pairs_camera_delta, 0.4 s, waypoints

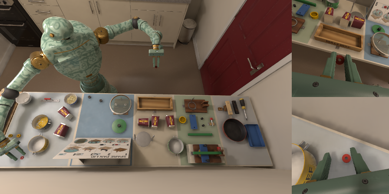R -885 416 972, 45 81 37, -77 56 -30, 44. L 81 -248 1092, 1 96 28, -100 4 -8, 20. Base. Camera 1139, 5 -42 -91

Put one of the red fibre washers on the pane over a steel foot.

R: position x=+0 y=+2 z=+2 rotation rx=+0.0 ry=-0.1 rz=+0.0 grip=-10 | L: position x=+0 y=+0 z=+0 grip=-4 | base forward=+0 left=+0 turn_left=+0.0
